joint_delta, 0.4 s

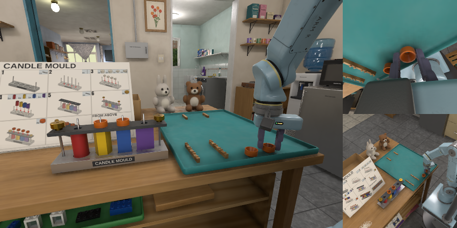R joints -25 3 -32 142 -7 41 9, 333 -30 29, 0 0 -100, -50 -87 0, 31. Torso joints 350. Base. Camera -26 321 232, 94 -23 -25, -24 -97 -1

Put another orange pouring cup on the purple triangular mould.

R473464524470447571501494 B500500500
